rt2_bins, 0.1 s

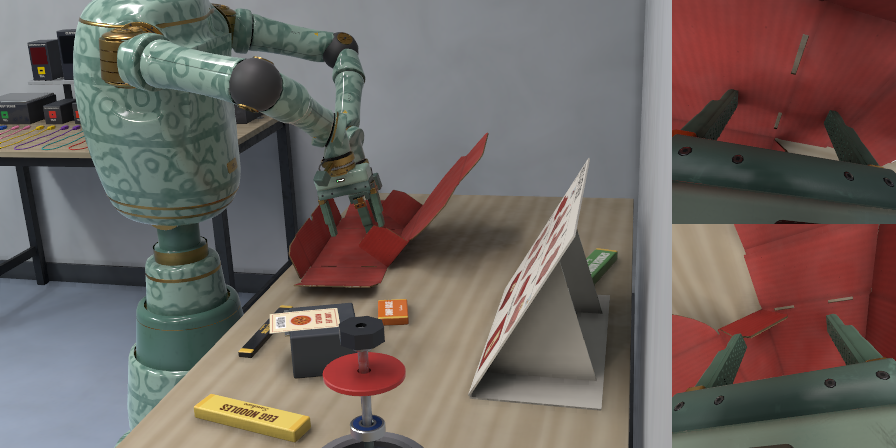R 446 -110 96, 21 1 -98, -98 -1 -21, 93. L 434 137 17, 27 0 -96, -2 100 0, 100. Base. Camera 831 -1850 686, -23 92 -31, 97 22 -7

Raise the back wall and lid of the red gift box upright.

0 127 128 128 128 128 128 42 128 128 128 128 128 128 23 128 128 128
